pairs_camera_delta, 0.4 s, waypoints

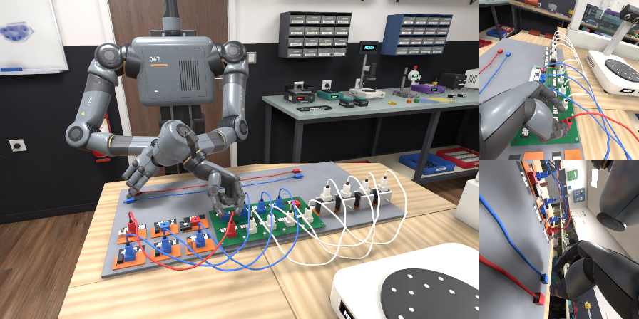R -311 89 780, -65 76 5, 9 14 -99, 10, tips 16 28 124, 25 65 125, 6 44 75, -13 40 66. L -26 123 649, 17 91 -38, -87 -4 -50, 10, tips 17 -27 124, 25 -65 125, 6 -44 75, -13 -40 67. Base. Camera 444, -1 -91 -41

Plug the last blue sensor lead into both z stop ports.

R: position x=+0 y=-1 z=+0 grip=+1 thumb thumb_x=-1 thumb_y=+0 thumb_z=+0 index index_x=+0 index_y=+0 index_z=+0 middle middle_x=+0 middle_y=+0 middle_z=+0 ring ring_x=+0 ring_y=+0 ring_z=-1 | L: position x=-5 y=-56 z=+31 rotation rx=+4.9 ry=+9.0 rz=+2.0 grip=+1 thumb thumb_x=+0 thumb_y=+0 thumb_z=+0 index index_x=+0 index_y=+0 index_z=+0 middle middle_x=+0 middle_y=+0 middle_z=+0 ring ring_x=+0 ring_y=+0 ring_z=+0 | base forward=+0 left=+0 turn_left=+0.0
